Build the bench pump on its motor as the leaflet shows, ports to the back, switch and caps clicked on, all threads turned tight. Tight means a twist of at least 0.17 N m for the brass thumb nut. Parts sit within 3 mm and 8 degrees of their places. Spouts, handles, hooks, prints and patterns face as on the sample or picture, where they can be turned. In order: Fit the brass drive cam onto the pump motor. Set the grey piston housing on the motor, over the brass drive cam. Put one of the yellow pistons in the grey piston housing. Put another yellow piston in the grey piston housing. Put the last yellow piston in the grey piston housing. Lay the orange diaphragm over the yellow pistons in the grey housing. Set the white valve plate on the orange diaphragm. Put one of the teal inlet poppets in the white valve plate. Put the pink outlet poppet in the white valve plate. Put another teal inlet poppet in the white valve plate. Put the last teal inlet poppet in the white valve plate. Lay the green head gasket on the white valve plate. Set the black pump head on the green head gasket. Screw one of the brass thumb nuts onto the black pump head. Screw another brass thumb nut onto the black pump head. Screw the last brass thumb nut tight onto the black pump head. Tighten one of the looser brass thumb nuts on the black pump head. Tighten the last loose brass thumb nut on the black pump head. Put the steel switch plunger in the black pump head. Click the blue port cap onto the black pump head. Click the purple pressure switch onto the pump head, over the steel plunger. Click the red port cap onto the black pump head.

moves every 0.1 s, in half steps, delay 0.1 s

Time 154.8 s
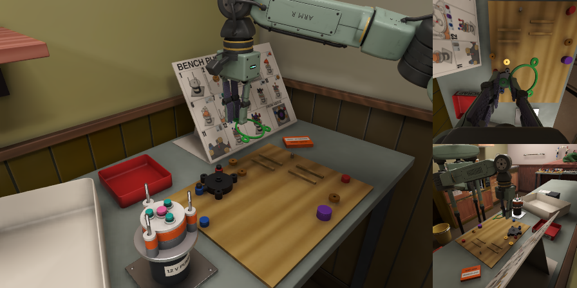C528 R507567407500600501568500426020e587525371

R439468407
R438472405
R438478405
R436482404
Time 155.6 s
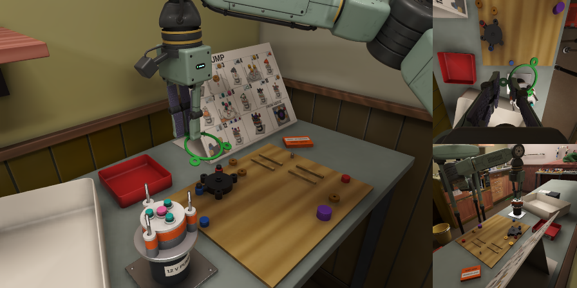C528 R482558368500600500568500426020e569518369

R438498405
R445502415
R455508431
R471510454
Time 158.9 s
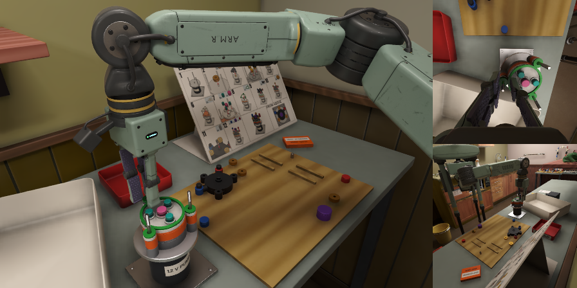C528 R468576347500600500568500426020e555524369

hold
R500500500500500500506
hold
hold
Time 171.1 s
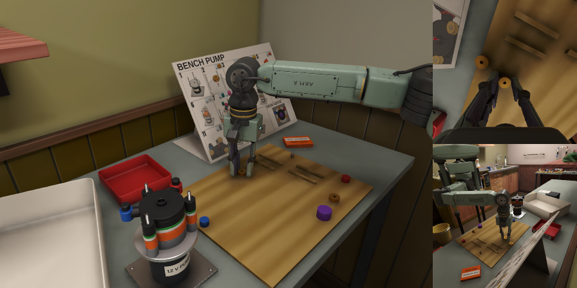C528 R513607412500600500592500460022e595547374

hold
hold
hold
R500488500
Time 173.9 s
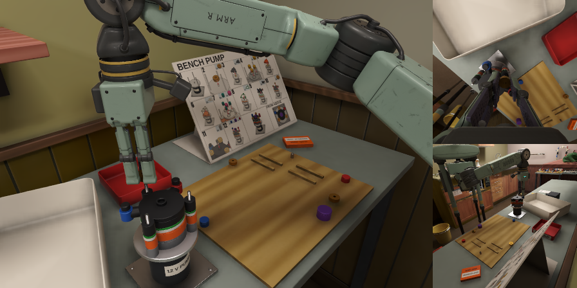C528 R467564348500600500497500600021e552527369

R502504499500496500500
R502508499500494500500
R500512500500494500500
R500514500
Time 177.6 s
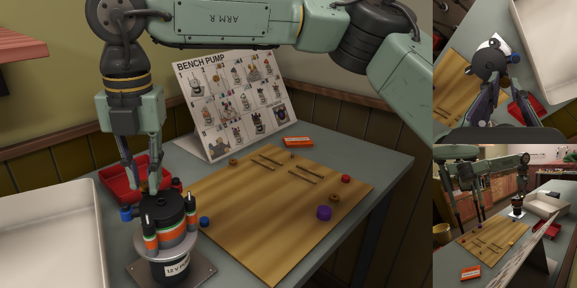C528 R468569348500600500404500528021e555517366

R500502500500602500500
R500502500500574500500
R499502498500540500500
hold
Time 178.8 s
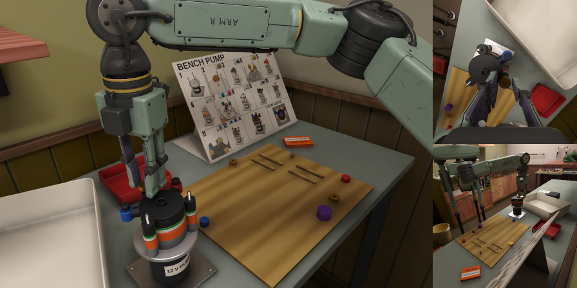C528 R468569348500600500402500520029e555522368

R500500500500376500500e492536511
R499500498500376500500
R499500498500374500500e496508502
R500500500500376500500
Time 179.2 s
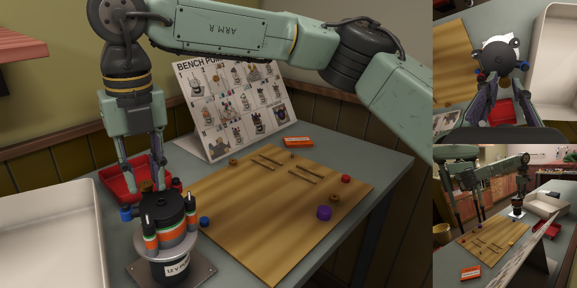C528 R468569348500600500423500437029e553527369

R501498502500378500500
R500500500500376500500e502496499
R500502500500374500500
R502500499500378500500e503500501
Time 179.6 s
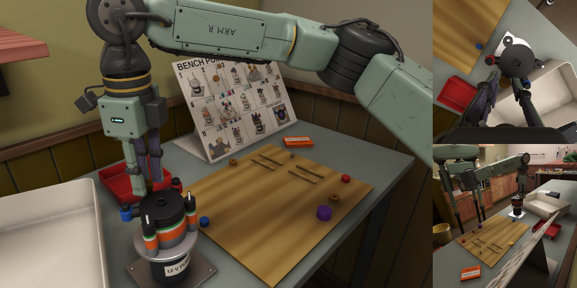C528 R468569348500600500498500400029e553527369

R500500500500376500500e504496500
R500500500500376500500
R500500500500376500500e501506502
R500500500500376500500e504492498
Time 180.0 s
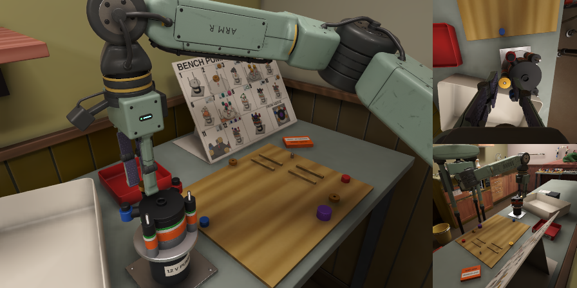C528 R468569348500600500575500434029e553528369

R501500502500376500500
R500498500500376500500e501506502
R500502500500376500500e500498500
R500500500500376500500
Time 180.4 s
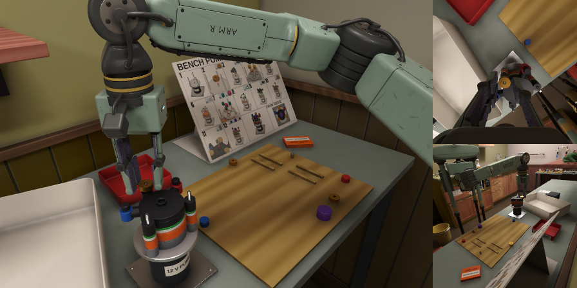C528 R468569348500600500599500516029e554527369

R500500500500378500500e500500500
R498500501500376500500e501494497
R498500501500374500500
R500498500500380500500
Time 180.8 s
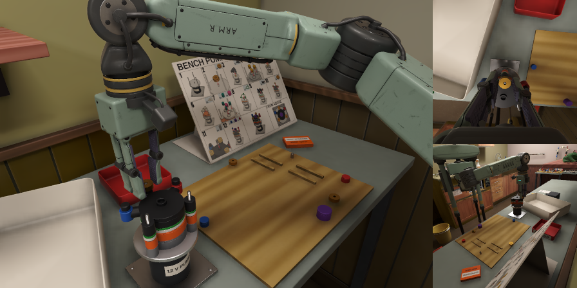C528 R468569348500600500552500585029e553527369

R500500500500398500500
R500502500502428499500
R500500500502460499500
R500500500500486500500
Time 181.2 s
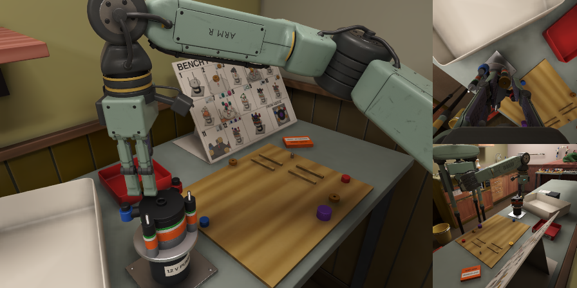C528 R468569348500600500499500600029e552531370

hold
hold
hold
R500500500500524500485
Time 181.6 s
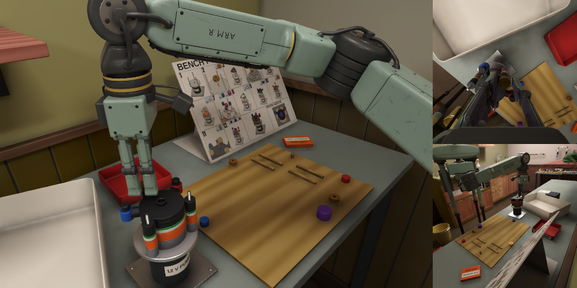C528 R468569348500600500498500600029e552531370

R500500500500552500500
R500500500500586500500
R500500500500608500500
R500500500500620500500
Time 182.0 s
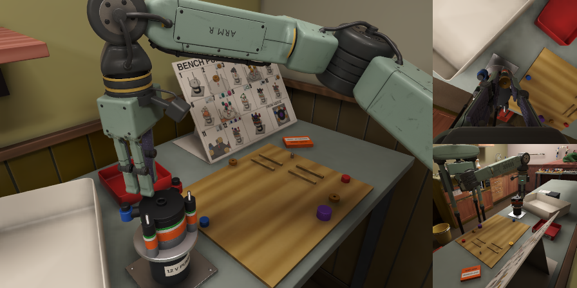C528 R468569348500600500549500587022e553528369

R500500500500626500500
R500500500500626500500
R500500500500624500500
R502500499500626500500
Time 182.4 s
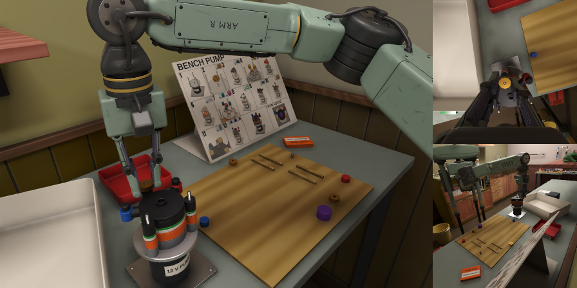C528 R468569348500600500599500517022e555522368

R502500499500624500500e505476493
R500500500500624500500e503488496
R500500500500622500500e501494497
R500500500500624500500e498502501
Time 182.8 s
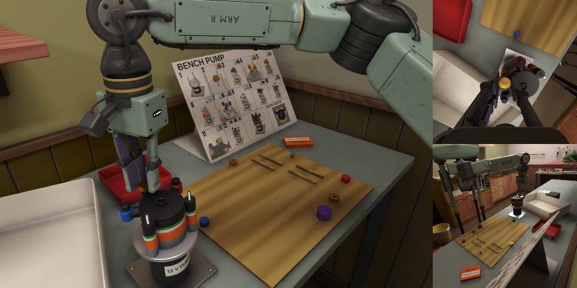C528 R468569348500600500577500436022e556518367

R500500500500626500500
R500500500500624500500e498504501
R500500500500626500500
R500500500500624500500e499508503
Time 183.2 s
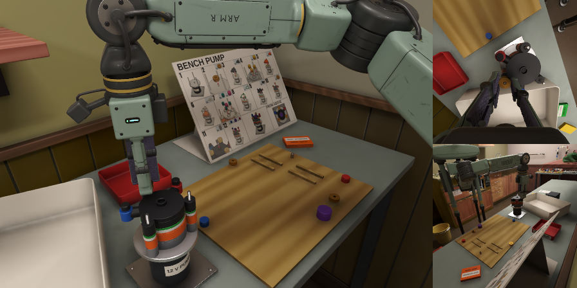C528 R468569348500600500499500400022e556518366

R500500500500622500500e496504502
R500500500500626500500e498502501
R500500500500624500500e500500500
R500500500500622500500e499496498
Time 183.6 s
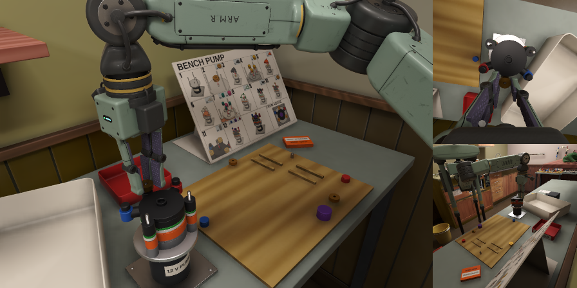C528 R468569348500600500423500436022e556518367

R500500500500624500500e498504501
R500500500500624500500
R500500500500624500500e499506503
R500500500500624500500e498502501
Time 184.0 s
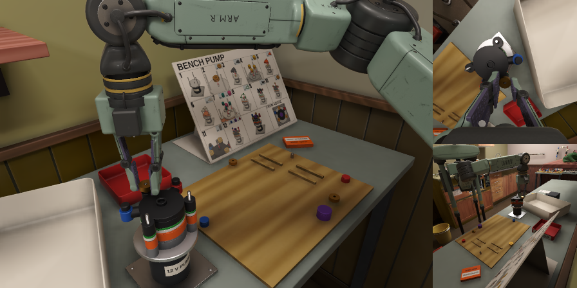C528 R468569348500600500401500517022e556518366

R500500500500622500500
R500498500500602500500
R500498500500574500500
R500498500500540500500
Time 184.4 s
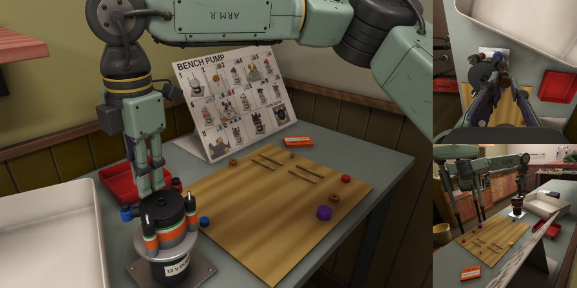C528 R468569348500600500436500577022e556515365

R500498500500516500500
hold
hold
R500498500500476500510
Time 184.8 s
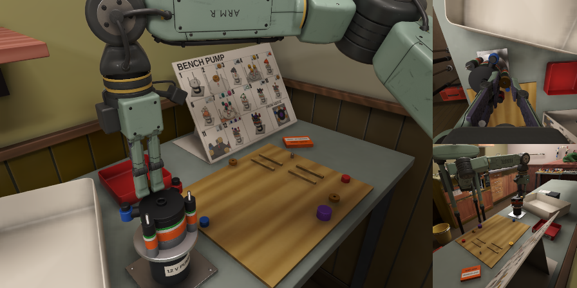C528 R468569348500600500442500582022e556514365

R500500500500448500507
R500500500500414500500
R500500500500392500500e492538515
R500500500500380500500
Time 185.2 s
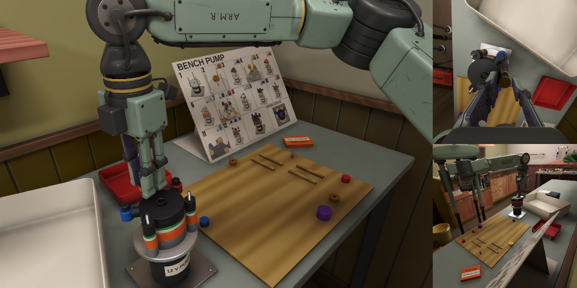C528 R468569348500600500409500541029e555519367

R500502500500374500500
R500502500500376500500
R499500498500376500500
R500500500500378500500
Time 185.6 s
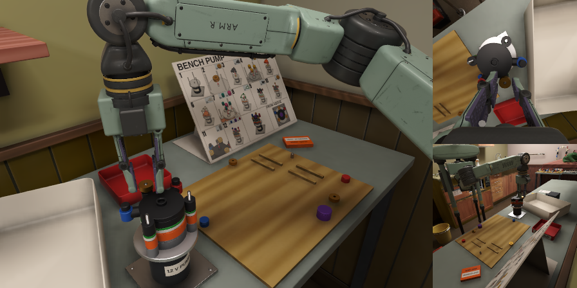C528 R468569348500600500410500456029e554525369

R499500498500376500500e496512502
R500500500500376500500e500502500
R500500500500378500500
R500500500500378500500e503500501
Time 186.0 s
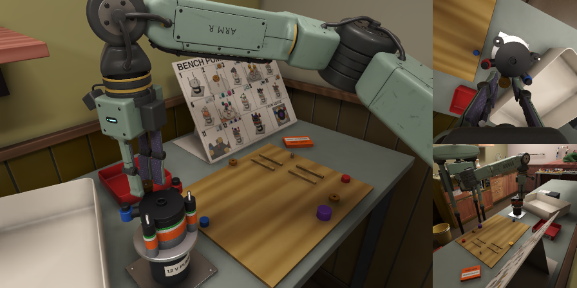C528 R468569348500600500476500403029e553528369

R500502500500376500500e502496499
R502500499500378500500
R502500499500376500500e502496499
R500500500500378500500
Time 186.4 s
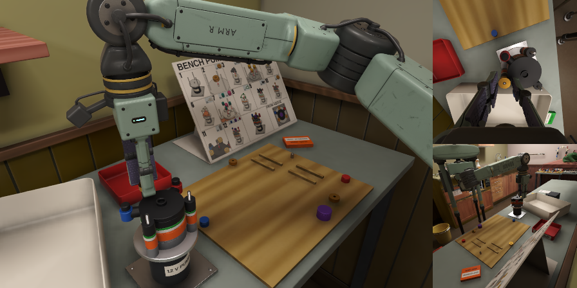C528 R468569348500600500558500419029e553528369

R501498502500376500500e501504502
R500500500500376500500e502496499
R500500500500376500500
R500500500500378500500e498506501
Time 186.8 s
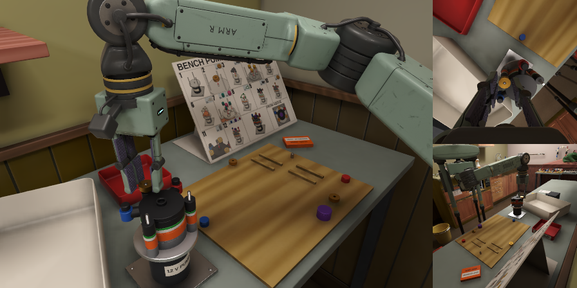C528 R468569348500600500600500493029e553527369

R498500501500376500500e502494499
R498500501500378500500
R500500500500376500500e499510503
R500500500500376500500e502498499
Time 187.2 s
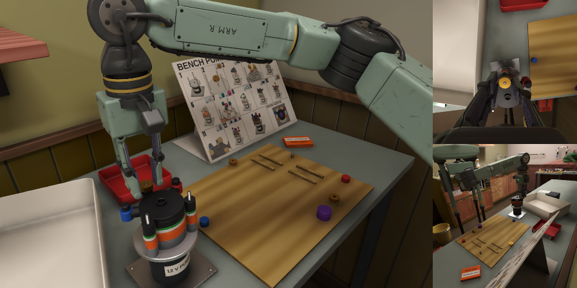C528 R468569348500600500569500572029e553528369

R501500502500380500500
R500498500500400500500e498502501
R500500500500426500500
R500502500500460500500
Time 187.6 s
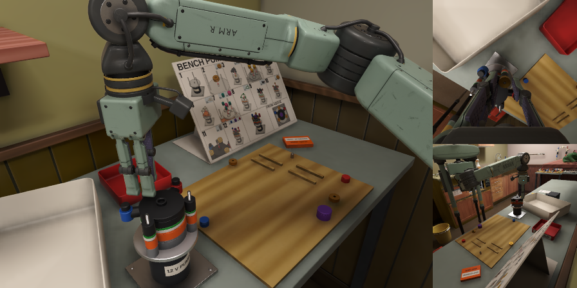C528 R468569348500600500506500600029e553528370

hold
hold
hold
R500500500502524499484
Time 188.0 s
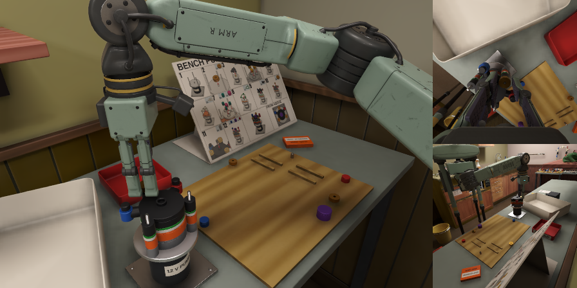C528 R468569348500600500499500600029e553529370

R500500500500552500500
R500500500500586500500
R500500500500608500500
R500500500500620500500
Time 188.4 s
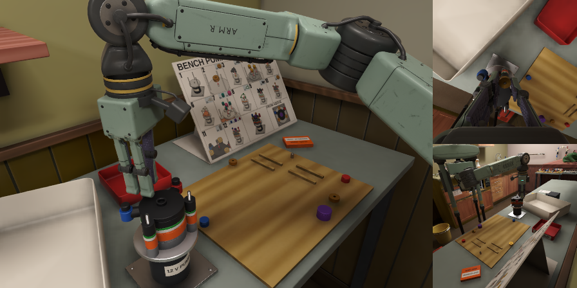C528 R468569348500600500551500586022e554526369

R500500500500624500500
R500500500500626500500
R500500500500624500500
R500500500500624500500e504482494
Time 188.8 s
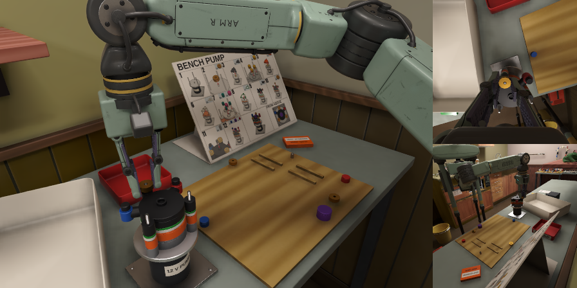C528 R468569348500600500599500517022e555520367

R500500500500626500500e503490496
R500500500500624500500e502498499
R500500500500622500500e500502500
R500500500500626500500e504496498
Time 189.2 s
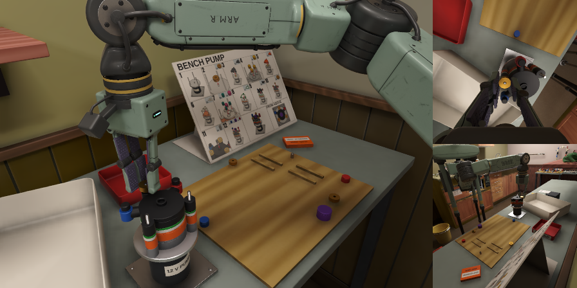C528 R468569348500600500576500436022e555519367

R500500500500626500500e501504502
R500500500500624500500
R500500500500622500500e499506503
R500500500500626500500e500500500
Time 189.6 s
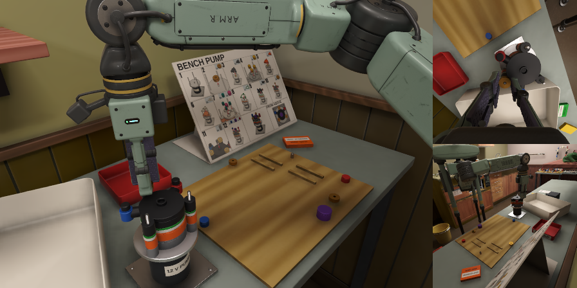C528 R468569348500600500500500400022e555518366

R500500500500624500500e499506503
R500500500500624500500e500500500
R500500500500624500500e502498499
R500498500500624500500e500502500
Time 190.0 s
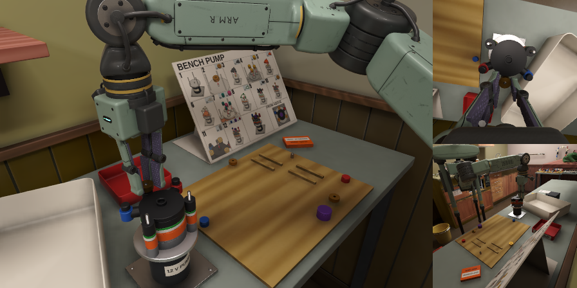C528 R468569348500600500423500437022e555518367

R500498500500624500500
R500498500500626500500e501504502
R500498500500624500500
R500498500500624500500e499506503
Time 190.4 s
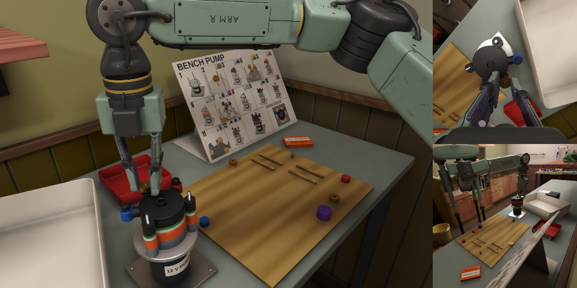C528 R468569348500600500402500519022e556518366

R500498500500620500500e498504501
R500498500500598500500
R500498500500572500500
R500498500500542500500
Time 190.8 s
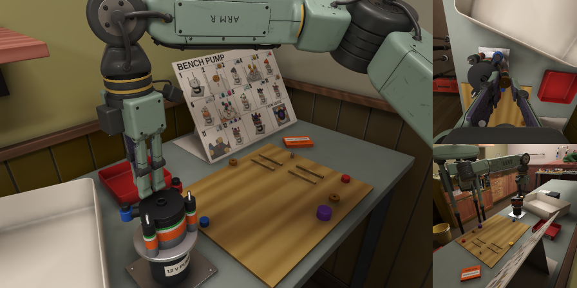C528 R468569348500600500437500578022e556517366

hold
hold
hold
R500498500500474500510
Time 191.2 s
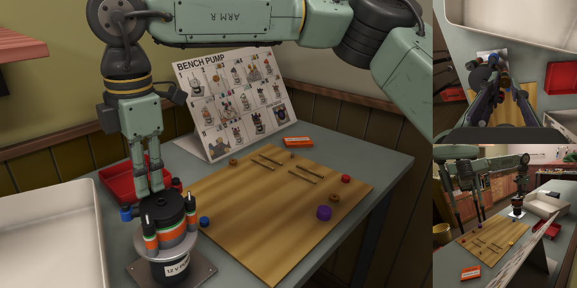C528 R468569348500600500443500582022e556516366

R500498500500446500507
R500498500500414500500
R500500500500392500500
R500502500500380500500e491538513
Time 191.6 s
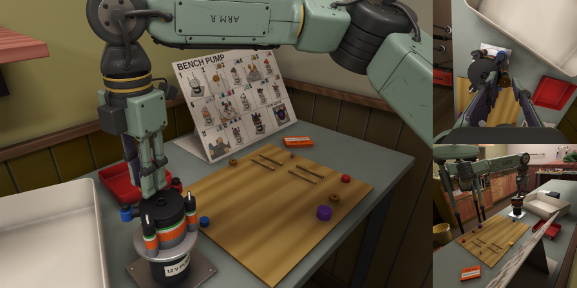C528 R468569348500600500409500541029e555520367

R499502498500376500500
R499502498500372500500
R500502500500374500500
R500500500500378500500e498506501
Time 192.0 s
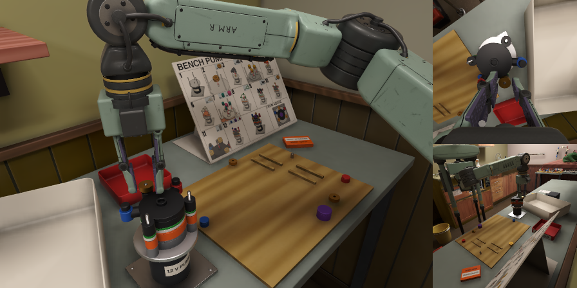C528 R468569348500600500410500456029e553527369

R500500500500376500500
R502498499500376500500
R500500500500376500500e500502500
R500500500500374500500e504490498
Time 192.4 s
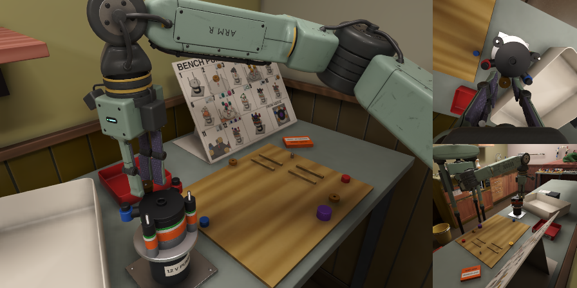C528 R468569348500600500477500403029e553528369

R500500500500376500500
R502500499500374500500e503498501
R500502500500374500500e502496499
R500500500500376500500
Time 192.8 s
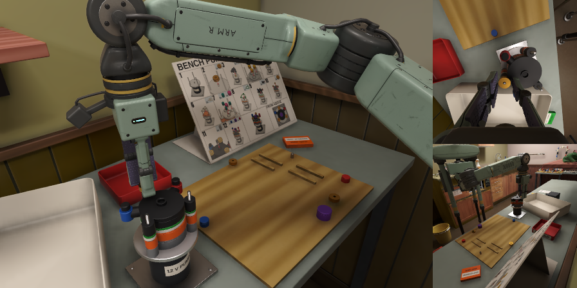C528 R468569348500600500568500427029e553527369

R500500500500376500500e502498499
R500500500500378500500
R501498502500376500500e501506502
R500500500500374500500e502494499
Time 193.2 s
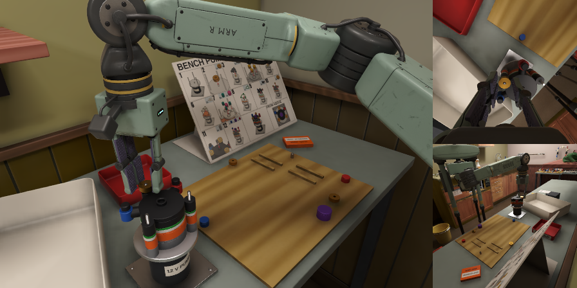C528 R468569348500600500600500493029e553528369

R500500500500374500500
R500500500500378500500e498504501
R498500501500376500500e501492497
R498500501500376500500
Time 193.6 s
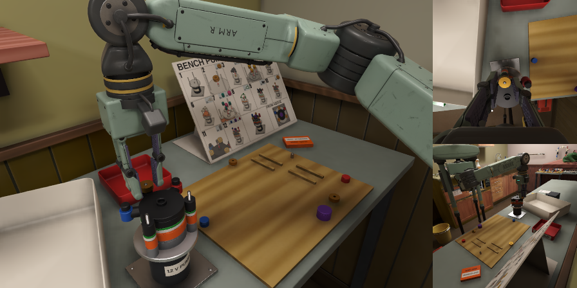C528 R468569348500600500568500573029e553527369

R500498500500380500500
R500500500500400500500
R500502500500426500500
R500500500502458499500
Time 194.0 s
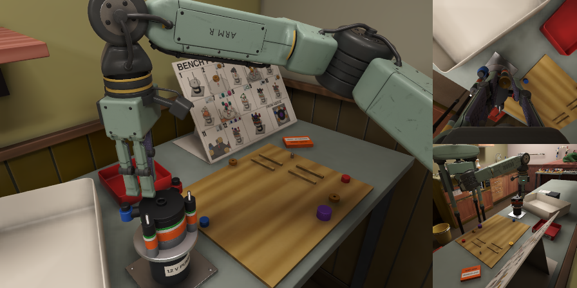C528 R468569348500600500505500600029e553530370

R500500500
R500500500500498500500
hold
R500500500500506500484
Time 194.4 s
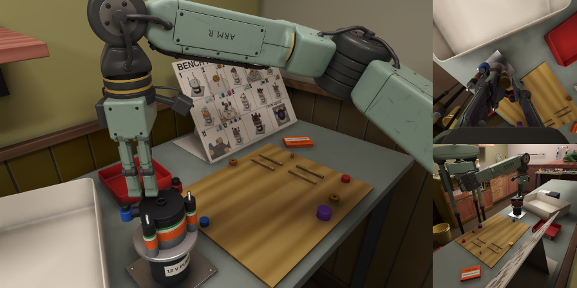C528 R468569348500600500498500600029e552531370

R500500500500524500500
R500500500500550500500
R500500500500584500500
R500500500500610500500
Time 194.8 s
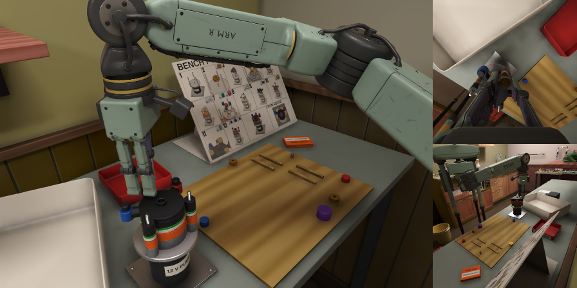C528 R468569348500600500530500595022e553529369

R500500500500622500500
R500500500500626500500
R500500500500624500500
R500500500500626500500
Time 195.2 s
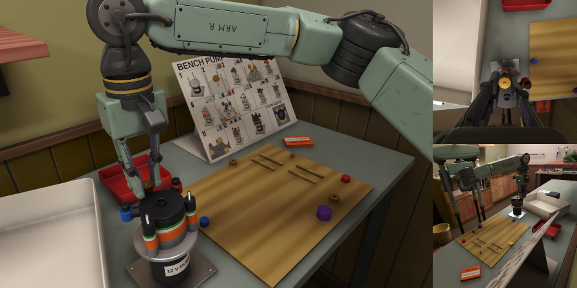C528 R468569348500600500592500539022e554523368

R500500500500624500500e512460488
R500500500500624500500e507476492
R500500500500626500500e504492498
R500500500500626500500e502498499
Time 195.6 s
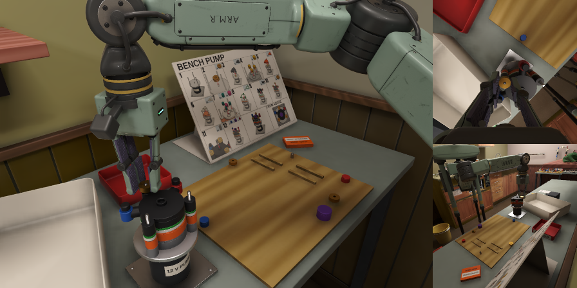C528 R468569348500600500589500454022e556518367

R500500500500624500500e501502502
R500500500500624500500
R499500498500624500500e501504502
R500500500500626500500e500500500
